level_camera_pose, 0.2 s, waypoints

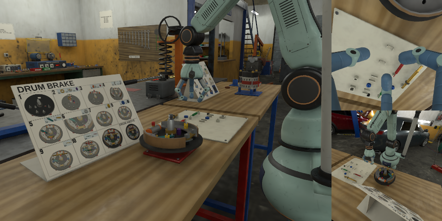R 104 201 947, 1 100 2, -81 0 59, 44, tips 0 -36 138, 24 14 133, -22 13 132. Base. Camera 355, 0 25 97, 100 1 0
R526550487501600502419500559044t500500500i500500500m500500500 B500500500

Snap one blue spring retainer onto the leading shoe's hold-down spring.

R530552495501600502418500557033t500509494i496498500m503499500
